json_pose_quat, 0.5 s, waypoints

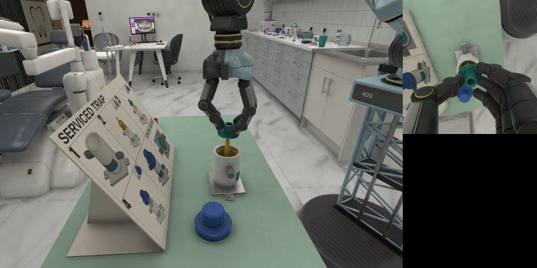R 744 -41 1004, -3 3 -100, -79 61 4, 21, tips 0 -22 175, 30 19 177, 0 23 179, -30 18 177. Camera 1037 428 1245, -38 -81 -45, -90 43 -1
{"arm": {"position": [0.744, -0.041, 1.004], "rotation": [0.008, 0.444, -0.896, -0.019], "gripper": 0.021, "thumb": [0.000, -0.022, 0.175], "index": [0.030, 0.019, 0.177], "middle": [0.000, 0.023, 0.179], "ring": [-0.030, 0.018, 0.177]}}

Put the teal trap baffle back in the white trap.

{"arm": {"position": [0.748, -0.035, 1.001], "rotation": [0.006, 0.444, -0.896, -0.019], "gripper": 0.007, "thumb": [0.000, -0.016, 0.173], "index": [0.030, 0.020, 0.177], "middle": [0.000, 0.013, 0.176], "ring": [-0.030, 0.019, 0.177]}}
